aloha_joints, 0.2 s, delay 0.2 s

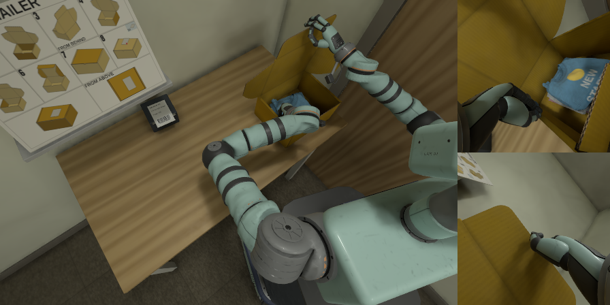R joints 49 40 -30 104 3 -32 57, 636 -103 373, 85 30 -42, 34 30 89, 0, tips 40 72 62, 18 67 106, 3 68 105. L joints 66 26 -67 105 61 -112 118, 479 -9 131, 8 2 -100, -100 4 -7, 0, tips 13 -41 102, 18 -45 106, 4 -41 105. Torso joints 267. Base. Camera 66 353 897, 40 -14 -91, -28 -96 3
[1.149, 0.453, -1.168, 1.838, 1.058, -1.959, 2.060, 0.00, 0.013, -0.041, 0.102, 0.018, -0.045, 0.106, 0.004, -0.041, 0.105, 0.854, 0.703, -0.519, 1.821, 0.055, -0.561, 0.998, 0.00, 0.040, 0.072, 0.062, 0.018, 0.067, 0.106, 0.003, 0.068, 0.105, 0.267, 0.000, 0.000, 0.000]

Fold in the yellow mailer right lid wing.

[1.147, 0.454, -1.171, 1.833, 1.053, -1.951, 2.055, 0.00, 0.014, -0.045, 0.101, 0.017, -0.037, 0.102, 0.004, -0.038, 0.103, 0.828, 0.721, -0.525, 1.852, 0.025, -0.566, 1.033, 0.00, 0.041, 0.072, 0.062, 0.018, 0.064, 0.106, 0.003, 0.068, 0.105, 0.267, 0.000, 0.000, 0.000]
